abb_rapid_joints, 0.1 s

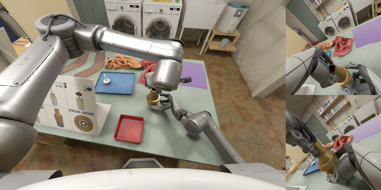R joints -8 31 -17 124 -136 29 -118, 465 -70 77, 25 92 -31, 97 -26 0, 56, tips 13 18 134, 25 89 138, 7 92 135, -11 46 61. L joints 91 22 -77 112 -121 105 -61, 468 -68 160, 0 -1 -100, -97 -25 0, 15, tips 15 -30 133, 18 -74 135, 7 -48 68, -11 -46 60. Torso joints 702. Camera 129 -3 592, 59 -2 -81, -3 -100 0
T_ROB_R: MoveAbsJ [-8.2,31.1,-17.2,123.6,-135.7,28.8,-118.0], vmax, fine, tool0;
T_ROB_R: g_MoveTo 56.5;
T_ROB_R: Set_thumb [13.2,18.0,133.8];
T_ROB_R: Set_index [24.7,89.5,138.4];
T_ROB_R: Set_middle [7.0,91.8,135.2];
T_ROB_R: Set_ring [-11.2,46.3,60.5];
T_ROB_L: MoveAbsJ [90.9,21.8,-76.6,111.6,-121.4,104.5,-60.8], vmax, fine, tool0;
T_ROB_L: g_MoveTo 15.3;
T_ROB_L: Set_thumb [15.2,-29.6,133.3];
T_ROB_L: Set_index [18.0,-73.9,135.5];
T_ROB_L: Set_middle [6.7,-48.2,68.0];
T_ROB_L: Set_ring [-10.9,-46.3,60.2];
Set_torso [702.3];

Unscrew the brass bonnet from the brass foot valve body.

T_ROB_R: MoveAbsJ [-8.2,30.9,-17.0,123.7,-135.8,29.0,-117.9], vmax, fine, tool0;
T_ROB_R: g_MoveTo 41.4;
T_ROB_R: Set_thumb [15.2,62.0,118.9];
T_ROB_R: Set_index [24.4,80.7,137.9];
T_ROB_R: Set_middle [6.0,60.2,126.2];
T_ROB_R: Set_ring [-11.2,45.8,60.5];
T_ROB_L: MoveAbsJ [100.1,15.5,-85.5,98.7,-103.4,107.0,-34.6], vmax, fine, tool0;
T_ROB_L: g_MoveTo 0.6;
T_ROB_L: Set_thumb [17.2,-69.7,115.3];
T_ROB_L: Set_index [24.1,-26.9,111.2];
T_ROB_L: Set_middle [6.6,-48.0,68.2];
T_ROB_L: Set_ring [-10.9,-46.0,60.5];
